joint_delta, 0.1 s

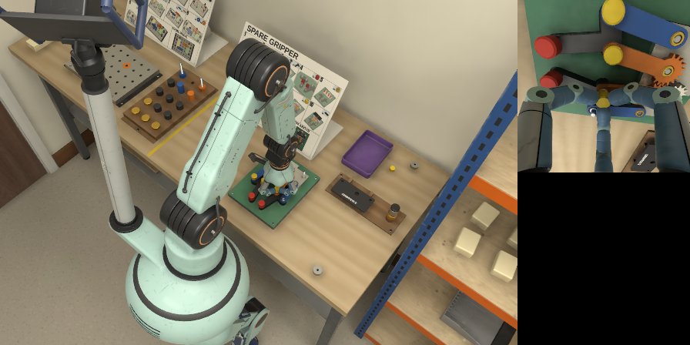R joints 1 25 138 2 10 17, 304 -4 41, 0 0 -100, 94 -34 0, 13, tips 0 -16 131, 13 7 130, -11 7 130. Torso joints 287. Base. Camera -339 -455 1322, 43 35 -83, 64 -77 0

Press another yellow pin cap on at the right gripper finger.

R499508498500495416487t500509494i488494492m511493493 B500500500
